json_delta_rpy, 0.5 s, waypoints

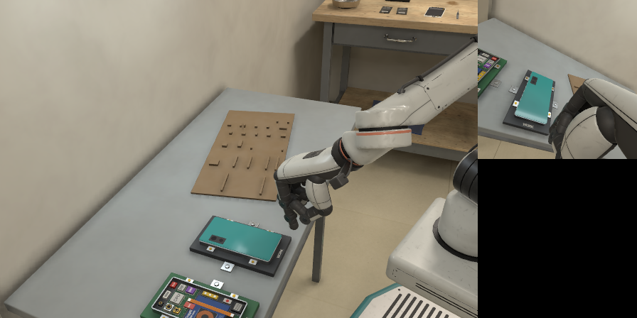R 318 369 66, 0 9 -100, 100 6 0, 0, tips 34 66 116, 24 72 178, 9 62 106, -14 56 97, -31 54 88. Base. Camera -74 927 706, 58 -58 -57, -74 -67 -5

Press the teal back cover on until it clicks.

{"arm": {"position": {"x": 41.1, "y": 35.9, "z": 1.5}, "rotation": {"roll": 1.5, "pitch": -2.9, "yaw": 5.4}, "thumb": {"thumb_x": -4.0, "thumb_y": -2.7, "thumb_z": -2.0}, "index": {"index_x": 0.7, "index_y": -5.5, "index_z": -1.7}, "middle": {"middle_x": 0.0, "middle_y": -0.1, "middle_z": -0.3}, "ring": {"ring_x": -0.2, "ring_y": 0.6, "ring_z": -2.7}, "little": {"little_x": -0.3, "little_y": 1.0, "little_z": -3.6}}}
